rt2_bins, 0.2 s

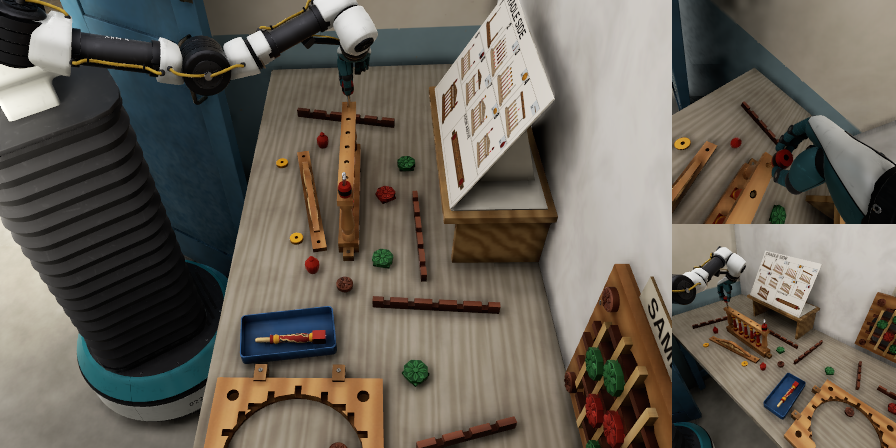R 630 -263 227, -5 0 -100, 48 88 -2, 22, tips 15 28 124, 24 64 125, 6 66 125, -10 41 61, -22 41 55. Base. Camera 42 -1302 1024, 31 61 -73, 86 -51 -6

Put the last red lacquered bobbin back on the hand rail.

0 128 128 124 128 128 128 237 128 128 128 128 128 128 128 128 128 128 128 128 128 128 128 128 128 128
